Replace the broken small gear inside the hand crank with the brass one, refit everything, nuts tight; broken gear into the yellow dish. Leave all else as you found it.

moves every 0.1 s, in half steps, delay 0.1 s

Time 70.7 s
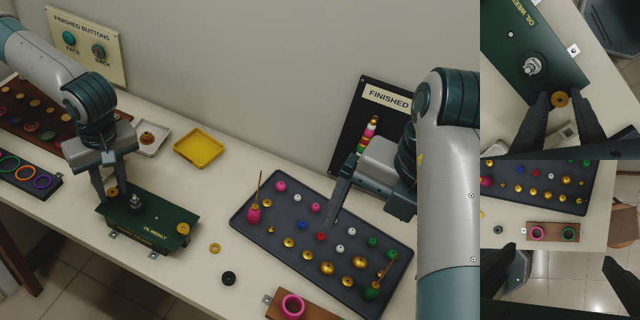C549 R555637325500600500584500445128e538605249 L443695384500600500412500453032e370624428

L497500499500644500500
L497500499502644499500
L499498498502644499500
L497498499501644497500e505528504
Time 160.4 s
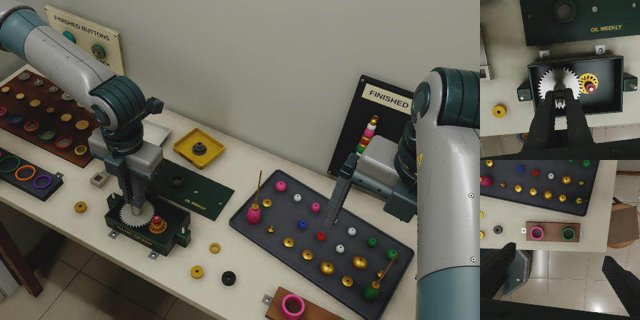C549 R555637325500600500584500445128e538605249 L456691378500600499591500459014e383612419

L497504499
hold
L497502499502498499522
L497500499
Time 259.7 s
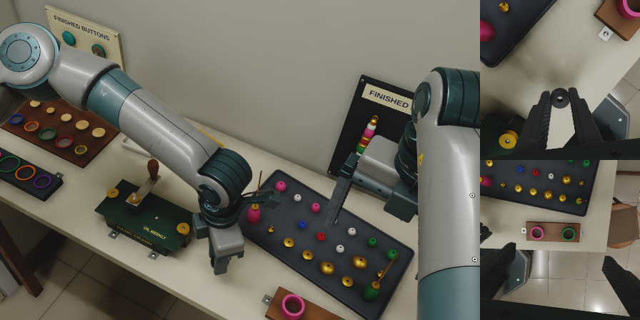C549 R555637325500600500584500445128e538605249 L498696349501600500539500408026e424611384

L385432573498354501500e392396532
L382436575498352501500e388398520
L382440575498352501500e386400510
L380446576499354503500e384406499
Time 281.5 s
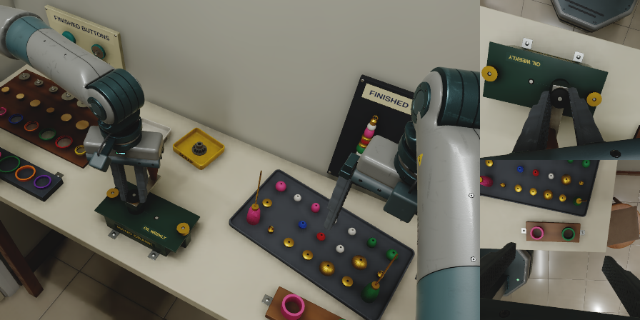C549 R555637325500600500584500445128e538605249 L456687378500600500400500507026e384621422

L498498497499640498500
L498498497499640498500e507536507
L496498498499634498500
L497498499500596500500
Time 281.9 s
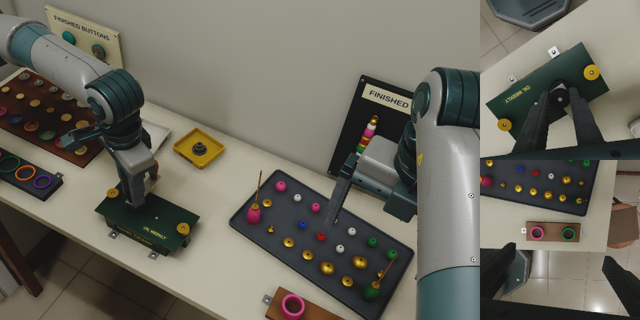C549 R555637325500600500584500445128e538605249 L456687377500600500437500578027e385627423

L499498498500552500500
hold
hold
hold
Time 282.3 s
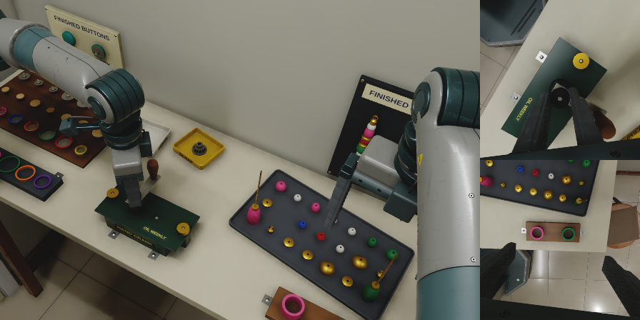C549 R555637325500600500584500445128e538605249 L456687378500600500474500597027e386630424

L496498498500502500519
hold
hold
hold
L498496501
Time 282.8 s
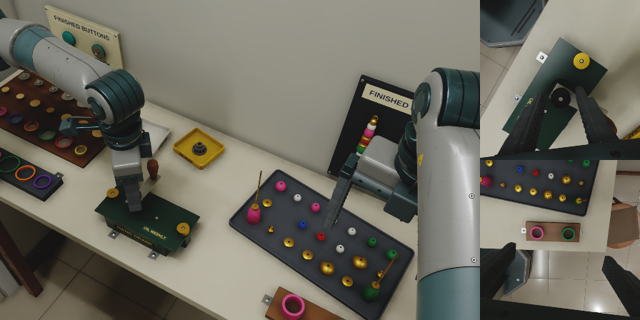C549 R555637325500600500584500445128e538605249 L456687377500600500475500597046e386629424

L497482499
L497462499
L497430499
L497406499e497446485
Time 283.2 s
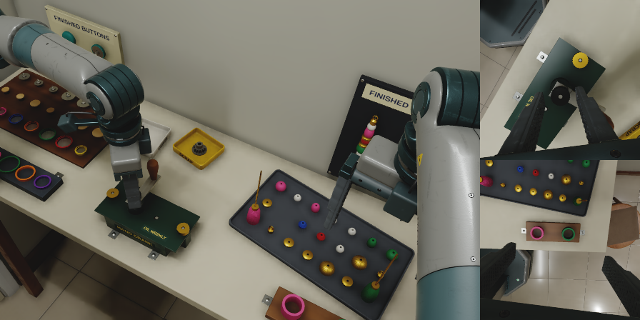C549 R555637325500600500584500445128e538605249 L456683377500600500475500597046e386628423

L497390499e497436481
L497390499e492422474
L497410499e488424475
L497436499e488440479
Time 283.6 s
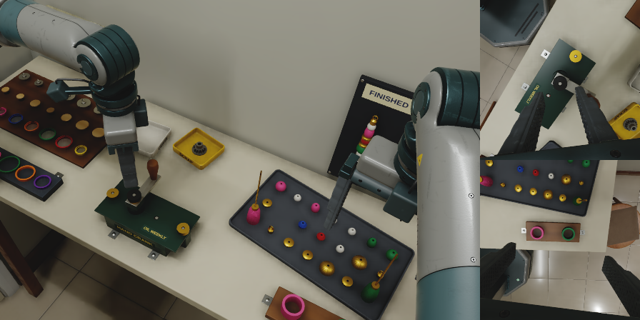C549 R555637325500600500584500445128e538605249 L456666377500600500475500597046e385618420

L496466498
hold
L497496499
hold
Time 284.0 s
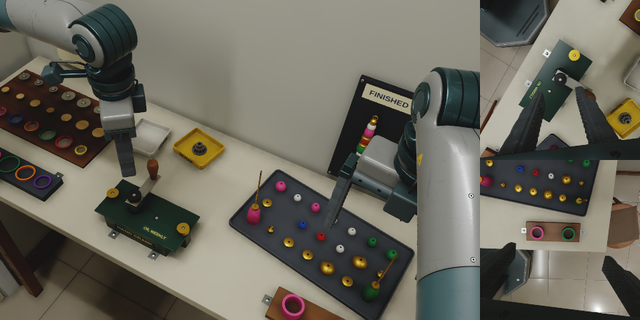C549 R555637325500600500584500445128e538605249 L456660377500600500475500597046e383609417

hold
hold
hold
hold
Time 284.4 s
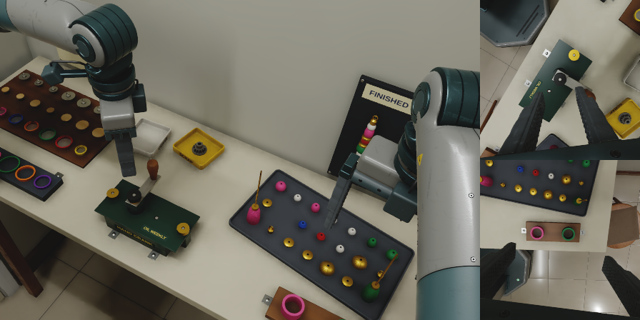C549 R555637325500600500584500445128e538605249 L456660377500600500475500597046e384609417

hold
hold
hold
hold
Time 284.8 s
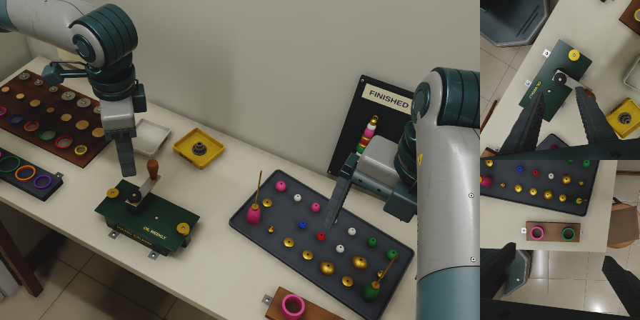C549 R555637325500600500584500445128e538605249 L456660377500600500475500597046e384609417

done
